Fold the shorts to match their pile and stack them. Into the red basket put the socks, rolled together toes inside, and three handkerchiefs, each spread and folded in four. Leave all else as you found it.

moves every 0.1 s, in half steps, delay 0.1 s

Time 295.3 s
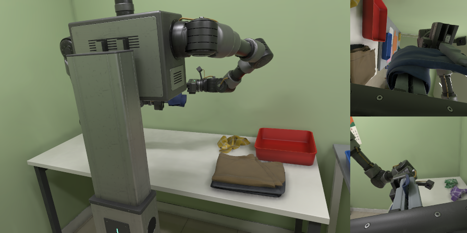C517 R492558573402494517517492598003e588521516 L498577567598506483503401485004e390588534

R498498486522500495500 L500500500512500498500
R497498484522500495500 L500500500513500500500
R498500486523502496500 L500500500513500497500
R497500487522502498500e506502492 L498500501513500497500
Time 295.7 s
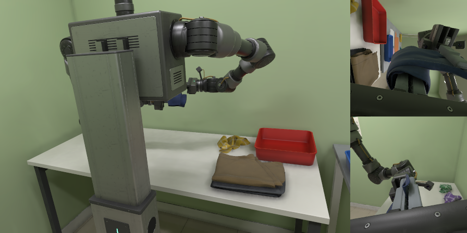C517 R491558571401495516517479596003e589521515 L498577567598506484502402478004e389588534

R498500491514500498500e505504493
hold
hold
hold
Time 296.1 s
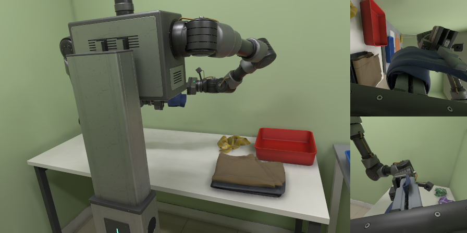C517 R491558569401495516517469593003e590521514 L498577567599505484500404473004e389588534

R498500494507500499500 L500500500506502500500
R498500488516502497500 L499500498510502499500
R498500486522502495500e508500491 L500500500513500497500
R498502486523502496500e511508485 L500500500513500497500
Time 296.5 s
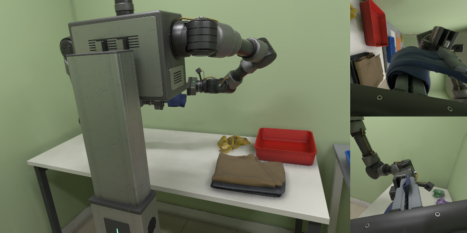C517 R491558567402495517517461590003e590521513 L497577567598505483500405468004e389588535

R498504486523500496500 L500500500513500497500
R498504486523500496500 L500500500513500500500
R498502488522500495500 L500500500512500498500
R497504487522502495500 L498500501513500497500
